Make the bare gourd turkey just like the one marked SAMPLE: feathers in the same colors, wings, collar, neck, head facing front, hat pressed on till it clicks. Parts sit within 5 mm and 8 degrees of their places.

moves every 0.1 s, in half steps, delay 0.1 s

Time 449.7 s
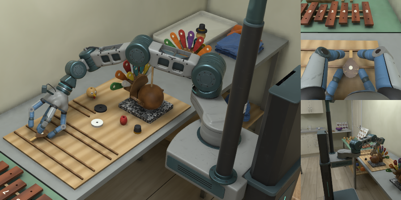C535 R412772583456568441473552581057t500468658i535500657m500543658r457500658e503702619

Rt500505500i495500500
Rt500505500i495500500
Rt500505500i495500500
Rt500505500i495500500
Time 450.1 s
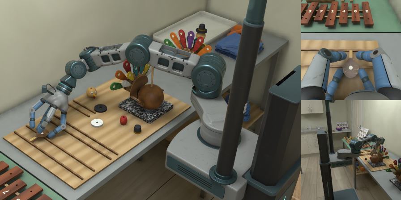C535 R412772583456568441473552581050t500474658i529500657m500543658r457500658e503702619

Rt500505500i495500500
Rt500505500i495500500
Rt500505500i495500500
Rt500505500i495500500
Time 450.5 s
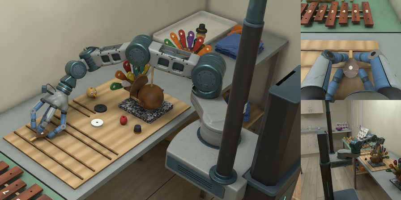C535 R412772583456568441473552581044t500480658i523500657m500543658r457500658e503702619

Rt500505500i495500500
Rt500506500i495500500
Rt500506500i495500500
Rt500506500i495500500
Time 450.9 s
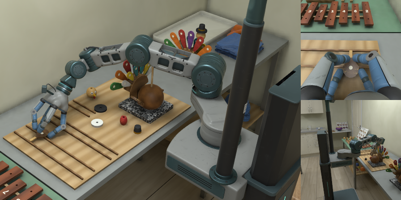C535 R412772583456568441473552581038t500486658i518500657m500543658r457500658e503702619

Rt500506500i495500500
Rt500506500i495500500
Ri495500500
Rt500503499i494500500
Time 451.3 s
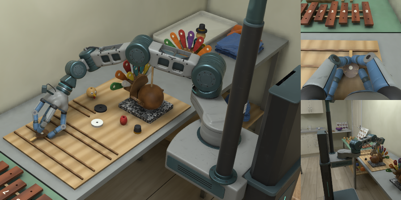C535 R412772583456568441473552581032t500492658i514500658m500543658r457500658e503702619

Ri493500499
Rt500504498i496500498m500498499r502500499
Rt500506497i493500496m500494499r506500499
hold
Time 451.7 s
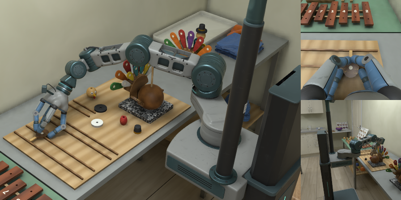C535 R412772583456568441473552581032t500492659i513500660m500542658r457500658e503702619

Ri493500496m500495499r505500499
hold
Ri494500496
hold
Rt500504497
Ri494500497
Ri495500497
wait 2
Rt500503498
hold
Ri496500497
R500496500
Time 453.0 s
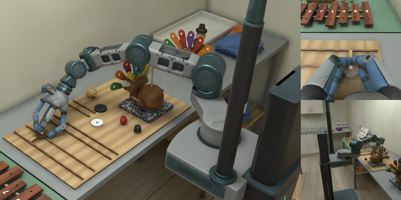C535 R412772583456568441473552581029t500493657i513500657m500541657r458500657e503702619

R500478500i496500498
R504452501i496500498e511476500
R518426504502502499500e528456500
R532410507503502497500e539440501
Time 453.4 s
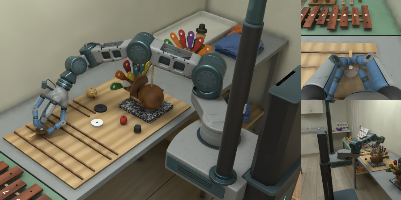C535 R413766583456568442474552581029t500493657i513500657m500541657r458500657e504699619

R551406511505500496500t500502499i496500498e549430501
R565416515506498493500e558432502
R575420518508498493500e566438501
R580426522508500493500i497500498e570438500
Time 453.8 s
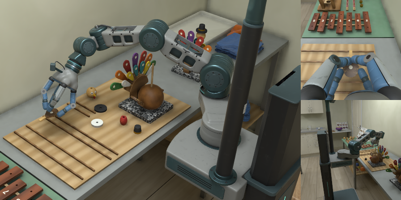C535 R426745587458572445476549584029t500493657i513500657m500541657r458500657e519682619

R585436522508500493500e574442499
R588440525507500491500e572446499
R591442527509498490500e573448497
R593448528509498490500e573454497
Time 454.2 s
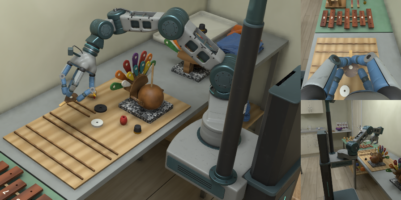C535 R445732593461578450479545587029t500493657i514500657m500541657r458500657e535670618

R594450530510498492500e573458497
R595454533507498491500
R595460538507500491500
R595464538509500490500
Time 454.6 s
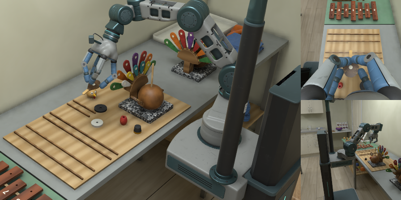C535 R465722600465583455481540590029t500493657i514500657m500541657r458500657e551661617

R597466539511498490500i497500498
R598468541511498490500
R596474546509500490500e559480498
R596476548509500490500t500502499e553484500
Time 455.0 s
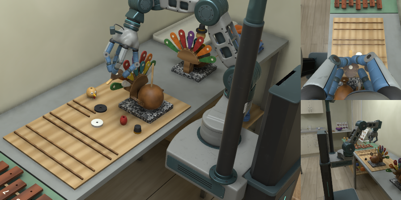C535 R485715609470588462483534592029t500493657i514500657m500541657r458500657e566655616

R595480550510498488500e547484500
R594486553512498487500i497500499e547480495
R593494557512500487500t500501499
R592498560512500487500
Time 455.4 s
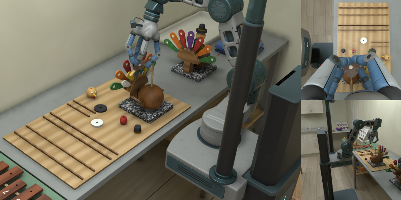C535 R503712619476592469485528595029t500493657i514500657m500541657r458500657e574652615

R587504564512500487500
R584512567514500486500e533506503
R580522573516500486500
R574530575516500486500i498500498
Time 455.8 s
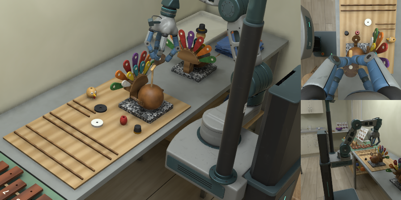C535 R523714635485597480488519598029t500493657i514500657m500541657r458500657e585652614

R562542575518500485500
R549554576518500485500
R532568571520500484500e489594510
R513580565520500484500e474616516
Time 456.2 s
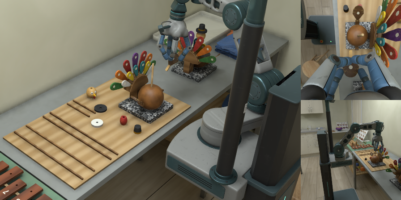C535 R534725651495600492489508599029t500493657i514500656m500541657r458500657e587664616

R493594545519500487500e464632513
R478598521517500489500e460632506
R472580500512500493500
R476554487i497500499
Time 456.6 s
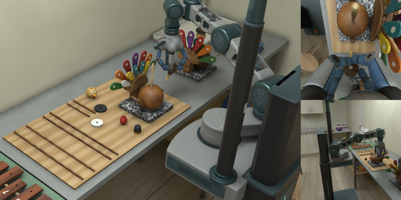C535 R531743657503600502489498599029t500493657i514500656m500541657r458500657e580688618

R485528488
hold
hold
hold
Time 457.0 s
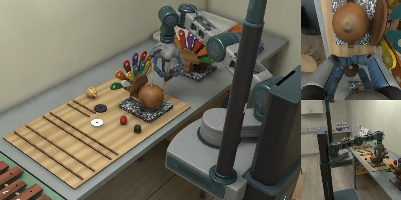C535 R530747655503600503489497599029t500493657i514500656m500541657r458500657e578692617

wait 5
R499502498
R499504498496500501500
R497504497
R497504497
R496506495
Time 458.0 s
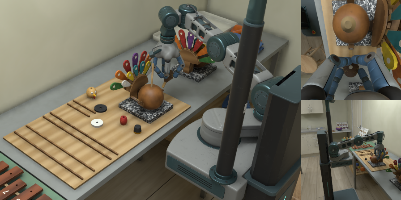C535 R529748655503600501489499599029t500493657i514500656m500541657r458500657e578692617

R496506495
R497506497
R497506497
R496508495
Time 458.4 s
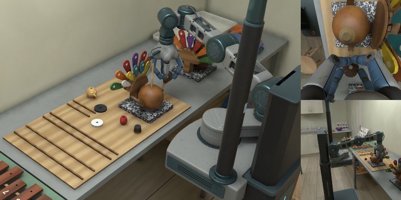C535 R529749654503600501489499599029t500493657i514500656m500541657r458500657e578693617

R496508495
R496508495
R496508495
R496508495
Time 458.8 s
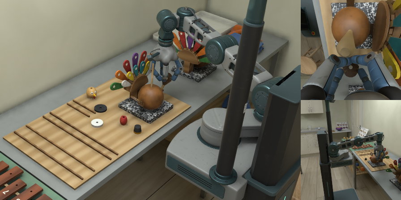C535 R528751653503600502489499599029t500493657i514500656m500541657r458500657e577695616

R496508495
R496506495
R496506495
R496506495
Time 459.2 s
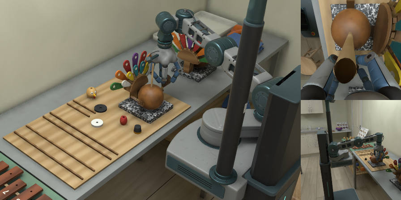C535 R527752652503600501489499599029t500493657i514500656m500541657r458500657e577697615

hold
hold
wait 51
Rt500500499i499500499
R500500500498502501500t500488502i509500502m500499500r501500500
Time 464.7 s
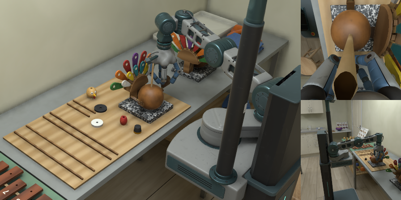C535 R527753652503600502489499599030t500493657i514500656m500541657r458500657e576697615

Rt500473502i527500502m500503500r497500500
Rt500460501i535500501m500506500r495500500
R501496504t500470499i529500500r495500500
R505488509t500482499i516500499m500504500
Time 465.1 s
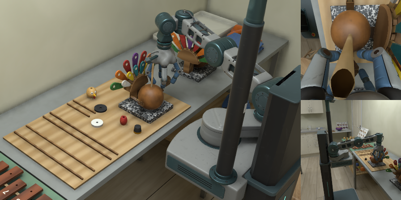C535 R527753652503600501490499600070t500457658i544500658m500545658r454500657e577696616

R515474518t500495499i505500499
R522456524
R527432520500498500500i499500500
R525410510
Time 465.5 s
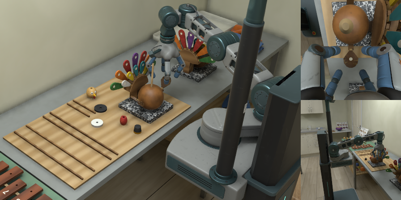C535 R531743656502600501490500599077t500452657i549500657m500547658r453500657e580687617

R512402487t500501500i499500500
R493404464i499500500
R470416447500500500500
R454428438i499500500
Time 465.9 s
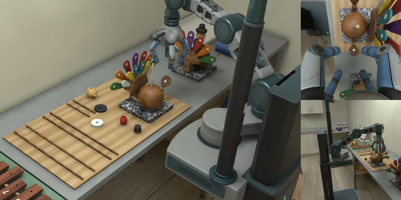C535 R530724650502600501489499599076t500453657i548500658m500547658r453500657e582668613

R440444435i499500500
R429456434i499500500
R419470436498500501500
R413484438
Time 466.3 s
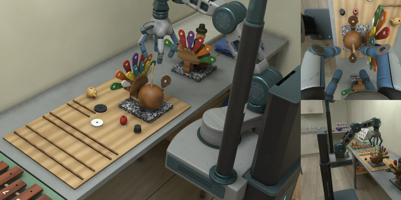C535 R515714636502600501489500599076t500453657i548500658m500547658r453500657e576658609

R410496441
R409506442501500502500
R408518446
R409530450
